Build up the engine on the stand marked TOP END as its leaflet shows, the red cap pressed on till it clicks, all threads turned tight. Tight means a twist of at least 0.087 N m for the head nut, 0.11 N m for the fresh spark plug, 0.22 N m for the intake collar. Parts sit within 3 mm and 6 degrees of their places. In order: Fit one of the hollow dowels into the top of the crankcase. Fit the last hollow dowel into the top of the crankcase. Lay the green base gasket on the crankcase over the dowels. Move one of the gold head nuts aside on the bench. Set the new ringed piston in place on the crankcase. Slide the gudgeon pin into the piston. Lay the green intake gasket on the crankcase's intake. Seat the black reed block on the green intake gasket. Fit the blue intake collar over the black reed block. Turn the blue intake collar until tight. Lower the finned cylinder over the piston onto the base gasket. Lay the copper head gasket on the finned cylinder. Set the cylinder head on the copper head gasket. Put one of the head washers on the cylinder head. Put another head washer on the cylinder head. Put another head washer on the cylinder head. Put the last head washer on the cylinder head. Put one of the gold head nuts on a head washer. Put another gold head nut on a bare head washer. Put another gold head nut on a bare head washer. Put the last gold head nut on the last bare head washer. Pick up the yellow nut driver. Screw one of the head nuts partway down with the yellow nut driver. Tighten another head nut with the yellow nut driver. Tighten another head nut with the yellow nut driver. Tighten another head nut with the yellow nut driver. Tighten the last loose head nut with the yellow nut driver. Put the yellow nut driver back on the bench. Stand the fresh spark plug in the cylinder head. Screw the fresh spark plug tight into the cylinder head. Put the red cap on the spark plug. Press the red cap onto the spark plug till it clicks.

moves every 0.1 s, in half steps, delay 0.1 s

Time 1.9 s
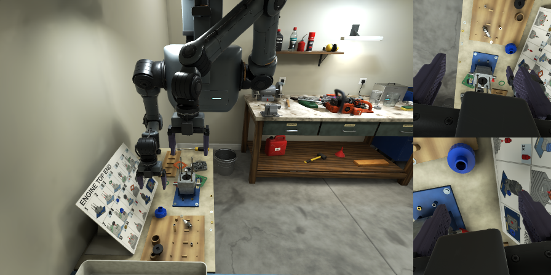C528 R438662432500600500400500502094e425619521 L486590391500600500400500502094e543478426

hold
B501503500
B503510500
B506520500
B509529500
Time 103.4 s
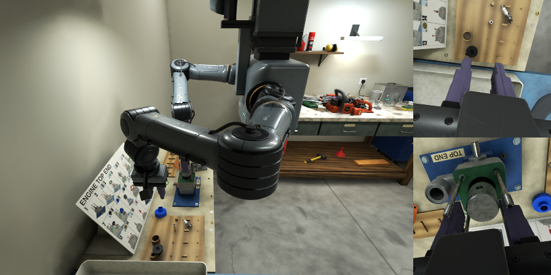C528 R475653458501600500498500400053e466547521 L458624378503596526600499493030e515547317

R512464572494538500500e515476594 L513568527507538490500
R513466590493550499500e527478620 L515580531511544488500
R508466602491556497500e543482635 L516588535512546487500
R501466603490556496500e560486640 L518590536515548487500
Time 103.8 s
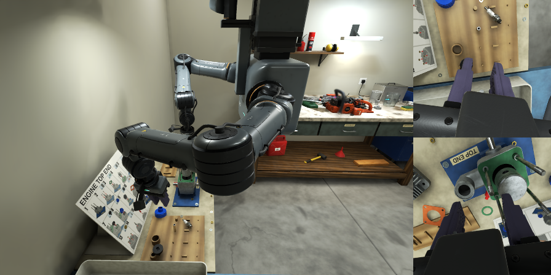C528 R477645472500600495471496404053e470542540 L461638384518594528594492466027e505550322

R493464603491556495500 L515590536518550487500
R487466601493556493500 L515590534521548487500
R478466601491556492500 L515586534522544488500e435540565
R474466600491556492500 L513580532522540488500
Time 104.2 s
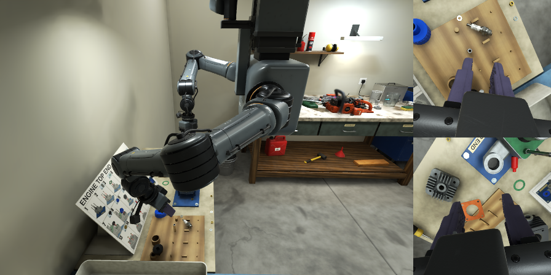C528 R475637494500599488434491426053e485540570 L465658391539587530574490433027e490559333

R470466598491556492500 L512568528521534490500
R467466596491554492500 L510554521518528493500
R467466596491552489500e583506552 L506538514513518495500
R468468594491552489500e576508542 L503524508508512497500
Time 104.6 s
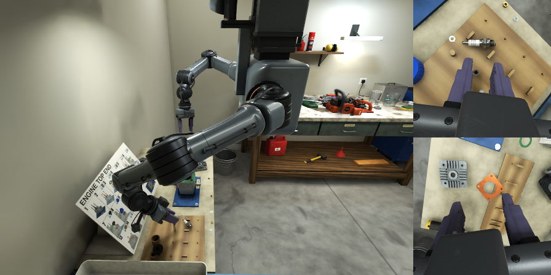C528 R469629516500598481408492461053e507541589 L467673398554578531553497415027e479568348

R472472581493544490500e559508531 L502510504
R478478567494536492500e540504516
R483484547497526494500e524502509 L499500499
R491490530498516496500
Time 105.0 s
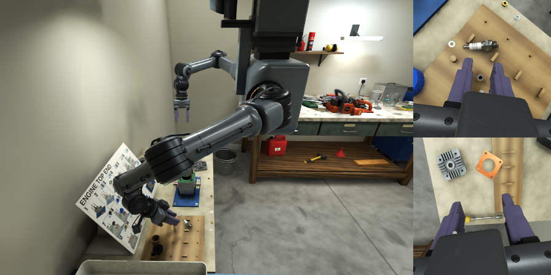C528 R463623534500597475400498494053e520543596 L468677399556577531548500412027e477570351

R495494514500508497500
hold
hold
hold
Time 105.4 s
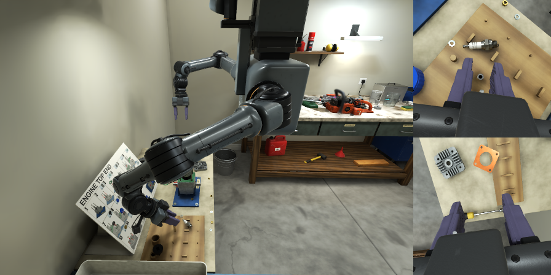C528 R461622539500597474400501502053e522543597 L468677399556577531548500412027e477570351

L500510500
L500518497
L500522497
L497522497
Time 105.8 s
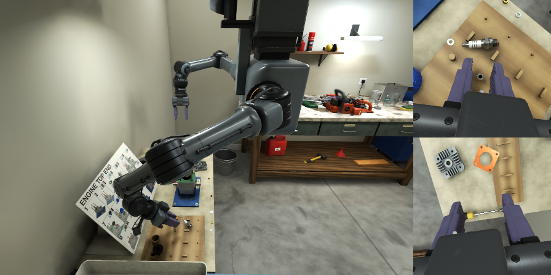C528 R461622538500597474400500502053e522543597 L468679399557576531548500412027e477572352

L499520499501500501500
L500516500
hold
L500502500
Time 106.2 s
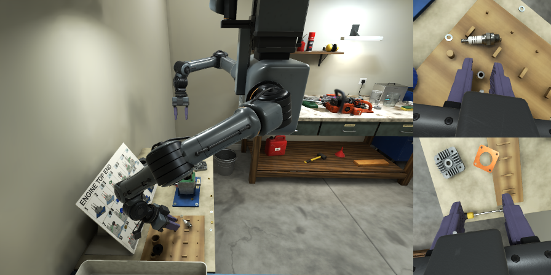C528 R461622538500597474400500502053e522543597 L468683398556577531548500412027e477574354

L499500499500500500479
hold
hold
hold
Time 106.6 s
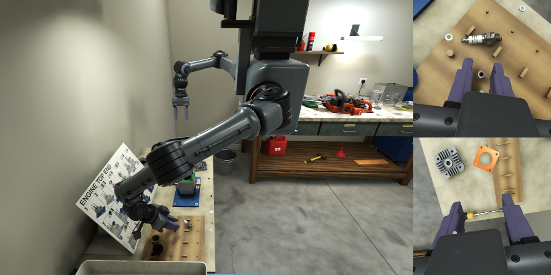C528 R461622538500597474400500502053e522543597 L468683398556576531548500412026e477575354

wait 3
L500500500500500500497
L500500500500500500497
L500500500500500500497
L500500500500500500497
L500498500500500500497
L501486501500500500497
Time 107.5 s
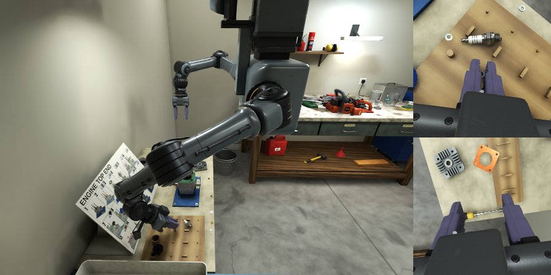C528 R461622538500597474400500502053e522543597 L468683398556577531548500412008e477575354

L506474506500500503497
L520474522502498518497
L539480543506496534500
L554480560508494546500e578496403
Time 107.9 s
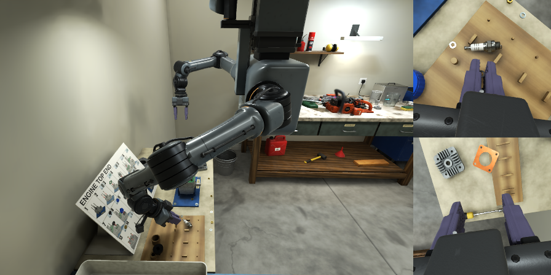C528 R461622538500597474400500502053e522543597 L471679402548581532549506413008e480571348

L558474569511492555500e584502412
L563468576513492559500e580508430
L563466579511492561500e567514450
L566466579511492561500e556526468
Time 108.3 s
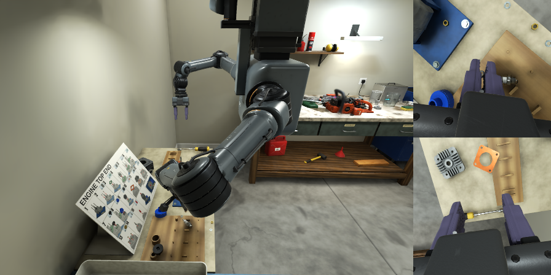C528 R461622538500597474400500502053e522543597 L483673417510591540545532417008e497571330

L563464576513492559500e550542479
L549472555508494546500
L533482537505496532500
L522486532505498524500e540550499
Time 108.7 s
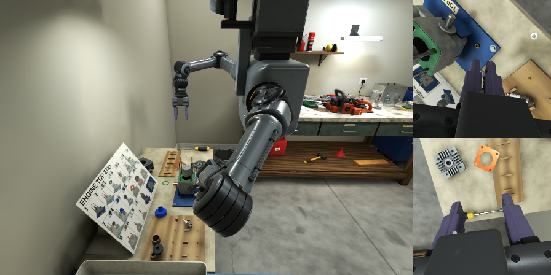C528 R461622538500597474400500502053e522543597 L495666431473585546533552422008e507579325

L523486531503498523500e547562503
L523486531505496524500e550576514
L514488535505496527500e550594531
L501490542504496531497e552610553
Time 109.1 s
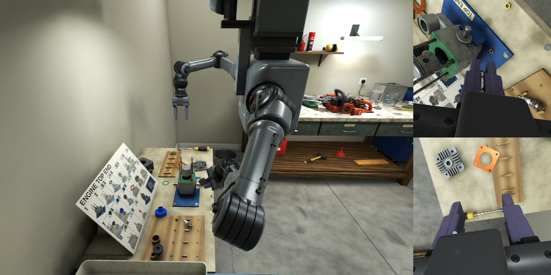C528 R461622538500597474400500502053e522543597 L500663438458578547526560424008e516592326

L493490548505496535497e555612567
L490490548505494535497e554600571
L484490551504494537497
L472490559505494541497
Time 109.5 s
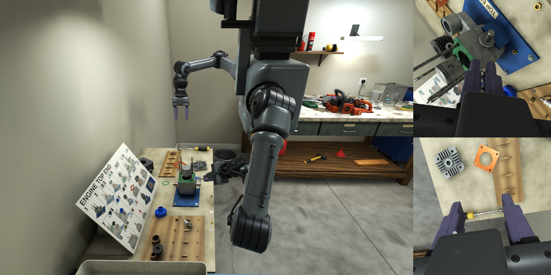C528 R461622538500597474400500502053e522543597 L498660447440564547513567427008e527614338

L466492559507494537497e528556569
L473494543505496527497e527538547
L485496524502498516497e519520526
L493498510502500507497
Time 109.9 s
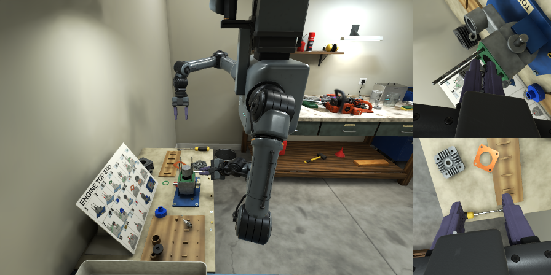C528 R461622539500597474400500502053e522543597 L492659458425547547500571429008e533626352

hold
L500500500500500500497
L501500501500500500497
L501498501500500500497
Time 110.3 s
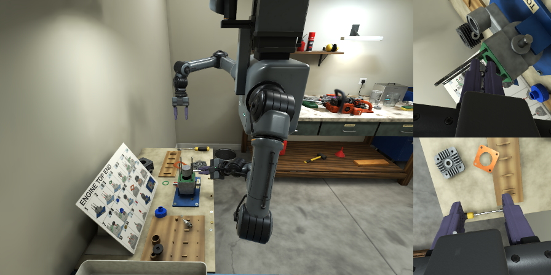C528 R461622538500597474400500502053e522543597 L492659458424546547499571429008e534626353

L500500500500500500497
L497500500500500500497
L489500500500500500497
L486500500500500500497
L492500500500500500497
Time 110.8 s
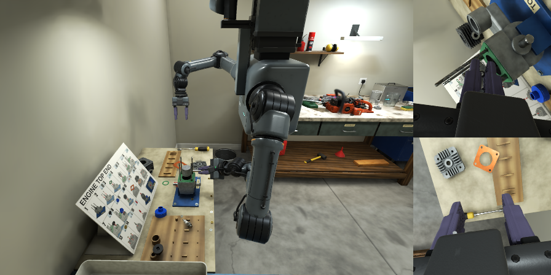C528 R461622538500597474400500502053e522543597 L491659459424546547499571429008e534626353

L500500500500500500497
L500500500500500500497
L500500500500500500497
L497500500500500500497
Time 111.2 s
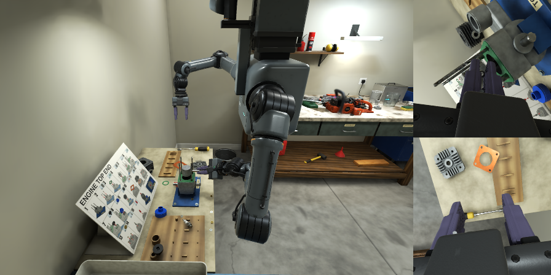C528 R461622538500597474400500502053e522543597 L490659459424545547499571429008e533626353

L497500500500500500497
L493500499500500500497
L492500500500500500497
L492500500500500500497
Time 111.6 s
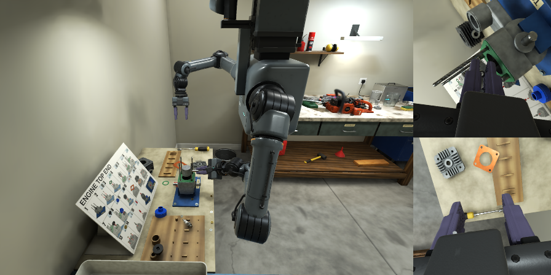C528 R461622538500597474400500502053e522543597 L489659458424545547499571429008e533626353

L496500502500500500497
L499498499500500500497
L500498500500500500497
L500500500500500500497
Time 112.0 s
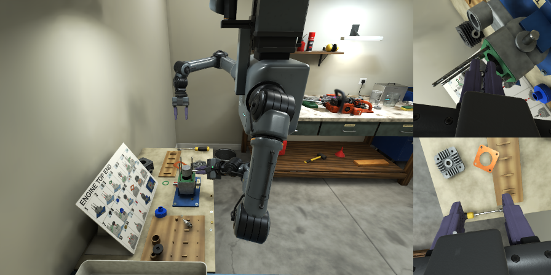C528 R461622538500597474400500502053e522543597 L488659458424546547499571429008e532626353

L497500500500500500497
L492500500500500500497
L486500500500500500497
L483500500500500500497
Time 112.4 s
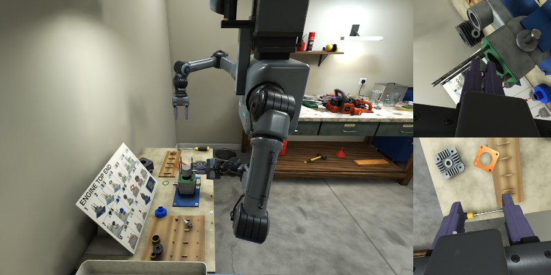C528 R461622538500597474400500502053e522543597 L487659459424546547499571429008e531626353

L483500500500500500497
L484500499500500500497
L487500499500500500497
L492500500
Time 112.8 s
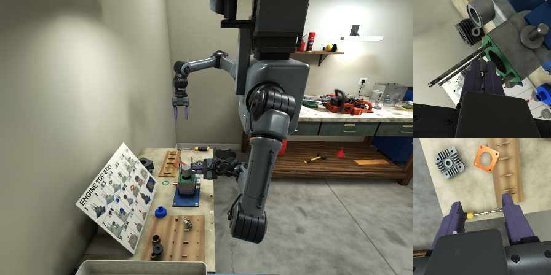C528 R461622538500597474400500502053e522543597 L483659459424546547499571429008e529625352

hold
L500500500500500500497
L500500500500500500497
L500500500500500500509
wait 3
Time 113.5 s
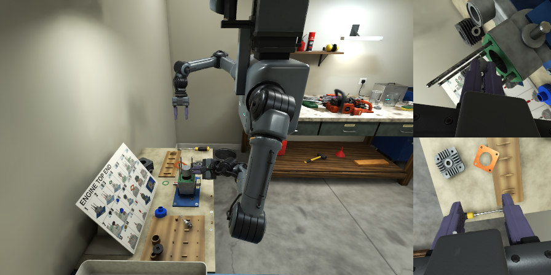C528 R461622538500597474400500502053e522543597 L482659459424546547499571429008e529625352

hold
hold
L503500500
L513500501
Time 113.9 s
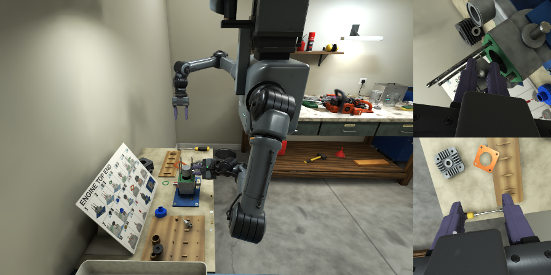C528 R461622538500597474400500502053e522543597 L482659459424546547499571429017e529625352

L520502502
L520502502
L516502501
L510502501
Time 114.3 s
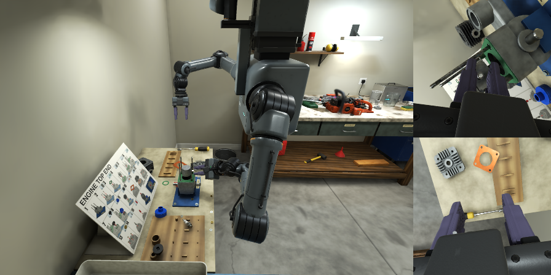C528 R461622538500597474400500502053e522543597 L486659459424546547499571429017e531626353

hold
hold
L500500500500500500483
hold
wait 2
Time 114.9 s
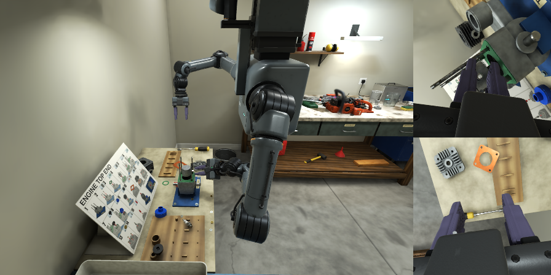C528 R461622538500597474400500502053e522543597 L487659459424546547499571429017e532626353

hold
hold
L497498500
L492498500e489498500
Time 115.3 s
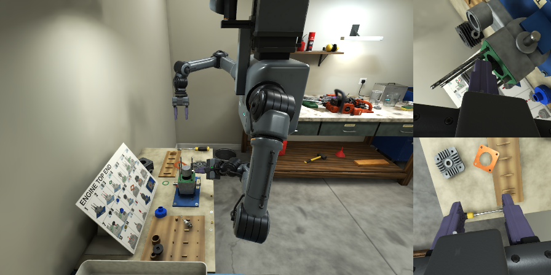C528 R461622538500597474400500502053e522543597 L487659459424546547499571429000e532626353

L486500500e484496499
L483502500e487496499
L486500500e490496499
L486500500
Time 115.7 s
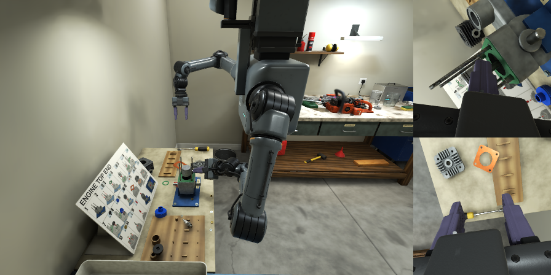C528 R461622538500597474400500502053e522543597 L484659459424546547499571429000e529625353

L487500499
L493500499
hold
hold
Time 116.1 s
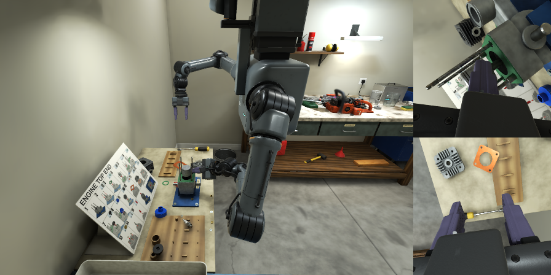C528 R461622538500597474400500502053e522543597 L482659459424546547499571429000e528625353

R497510492500502500500 L511494494
R494522480503504500500 L527490487
R491536466504508498500 L546498478501500499500
R485550455506512497500 L552506472504498493500
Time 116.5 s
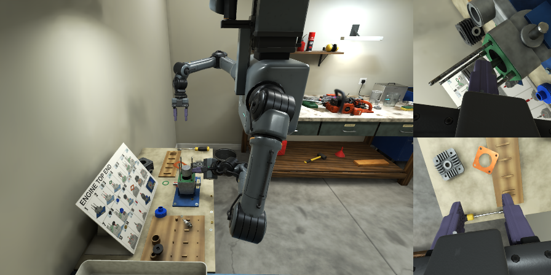C528 R461624536500597475400500503053e520543596 L485658458424546547499571429000e530625352

R482562444507514496500 L517516456509492476500
R479570435508516497500 L470524438515486459500
R477566437507516498500 L448522433513482454500
R483560445507514498500e434512453 L452520440510482457500e469422429
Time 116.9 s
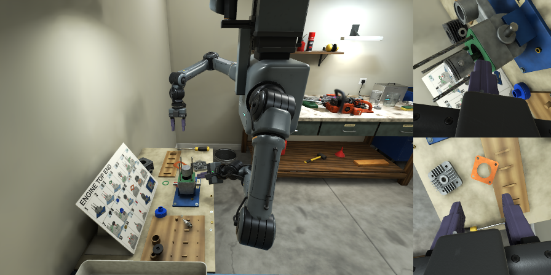C528 R457637525500598480401503514053e505545589 L488661449430555546515574435000e531618342

R485556452507512498500 L458520446510484460500e474418434
R483554451507512498500 L458516443509482462500
R483552451504512498500 L458512440509482462500
R483554451506512500500 L460504440509480462530
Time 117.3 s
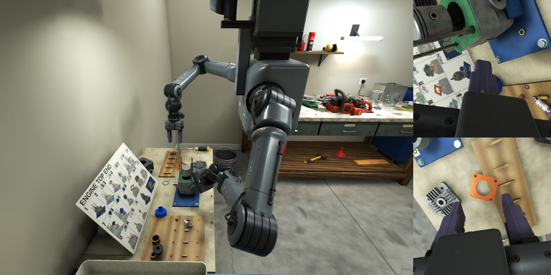C528 R453650513500599485403504524053e491549578 L478665436443571542546570445000e524601328

R483558448507512498500 L464490433506478462500
R482560444507514498500 L466476429503478462500
R480566440507516498500e453536425 L470456424503480462500
R479572435508516500500 L474438420502478463500
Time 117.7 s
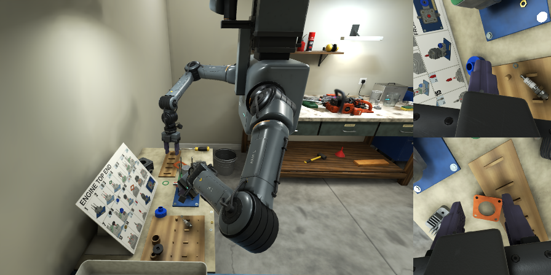C528 R449663501500599490406504533053e480557564 L470663422458582539571556458000e520586321

R477574431508516500500 L478426418501478465500
R480572431508516500500 L480424423499478466500
R482564441508514500500 L480422423499478466500
R485552452506512500500 L478422424498478468500
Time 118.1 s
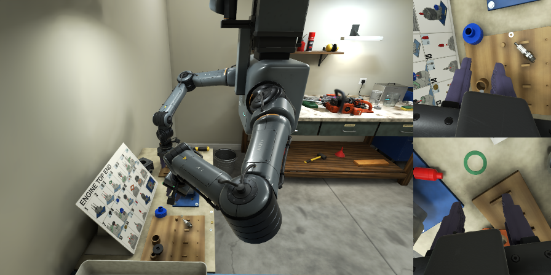C528 R445679486500600496411502545053e471568544 L465649404474591534589536472030e519572317

R488538466504510501500 L480422425496478469500
R492524479 L480424428498478470500
R496510490501502501500 L482432435498480473500e484466502
R499504499 L485442447497484477500e484458502
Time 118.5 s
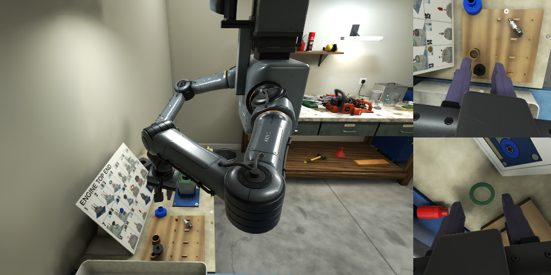C528 R442688478500600500414500551053e470575532 L461632387490595529598514488030e519564315

L488458464497488483500e483460503
L492474476497492489500e490470504
L497488489e496480502
L500496497
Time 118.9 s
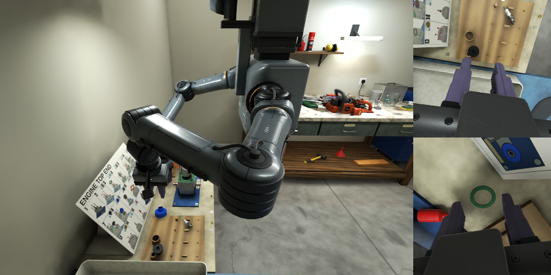C528 R442688478500600500414500552053e470576531 L458622378500597526600501498030e516556316

L500500500
hold
R500500500
R500508500
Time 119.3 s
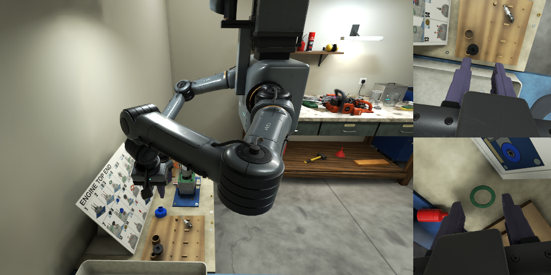C528 R442688478500600500414500552053e470576531 L458622377500597526600500498030e516555316

R500518500499500501500
R500524500
R500522500499500501500
R500518500
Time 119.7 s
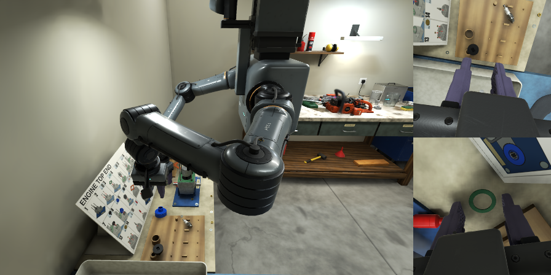C528 R442692478499600499414500552053e470578531 L458622377500597526600500498030e516555316

R500516500
hold
hold
R500502500500500500482
Re497496494
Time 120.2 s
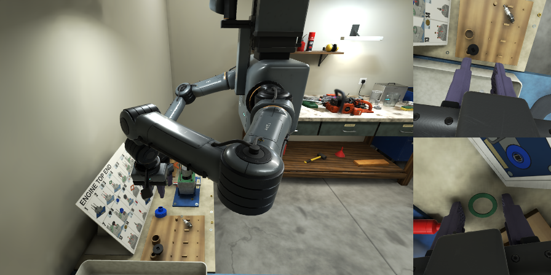C528 R442694478499600499414500551052e471580530 L458622377500597526600500498030e516555316

hold
hold
hold
hold
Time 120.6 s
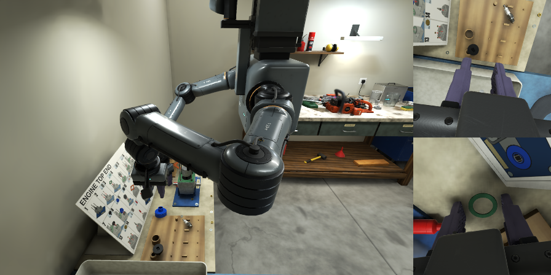C528 R442694478499600499414500551043e471579529 L458622377500597526600500498030e516555316

hold
hold
R500502500499500501497
hold
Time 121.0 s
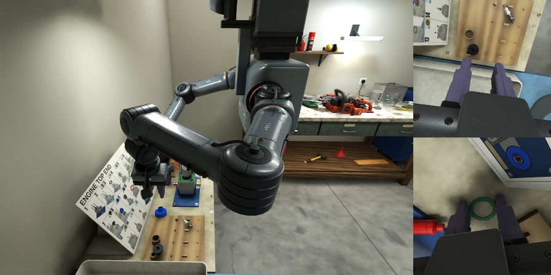C528 R442694478499600499414500551037e471579529 L458622377500597526600500498030e516555316

hold
R501490501
R504476501
R513458504501494501500
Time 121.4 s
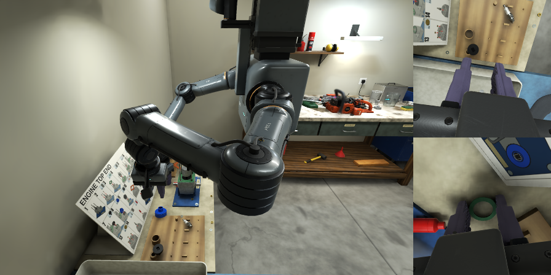C528 R442693478499600498414500551037e471579530 L458622377500597526600500498030e516555316

R526446508501488499500
R537430513501484499500
R546420516500480500500e500442547
R550414517500476500500e501436542
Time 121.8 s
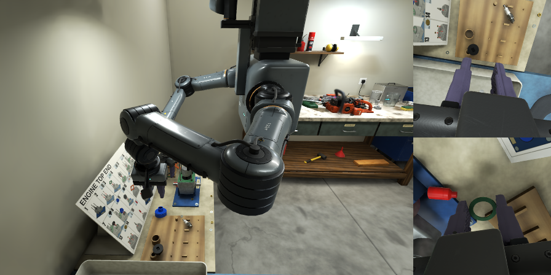C528 R449679480499600499410499543037e470571537 L458622377500597526600500498030e516555316

R554416519501476499500e505440541
R558422520501476499500e509448539
R566434521501474499500e512458539
R577472521500474497500e512482531
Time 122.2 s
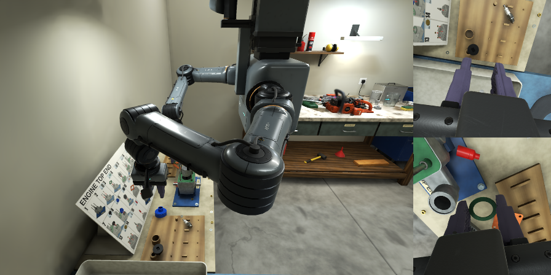C528 R461662484498600499403499525037e471558547 L458621377500597526600500498030e516554316

R582510515500474497500e507504515
R558530489501476499500
R525532463501480499500
R506526459501486499500
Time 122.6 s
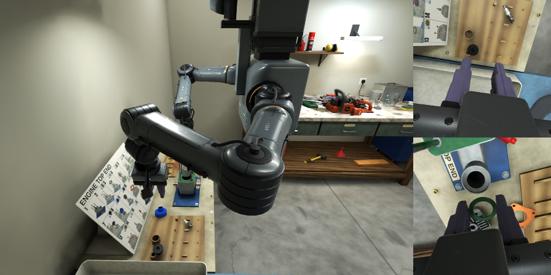C528 R475663484500600500400500507037e472557550 L458622377500597526600500498030e516555316

R499516472
R498508487500498500500
hold
hold
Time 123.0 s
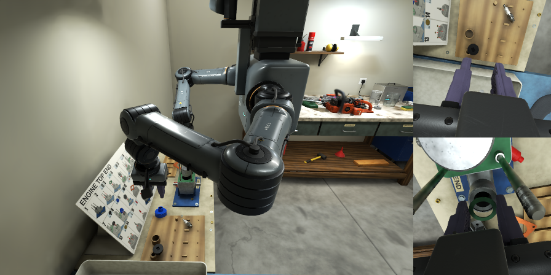C528 R475667479500600500400500502037e470561543 L458622377500597526600500498030e516555316

hold
hold
R500506497499500499500
R498512496
R498516496497500500500
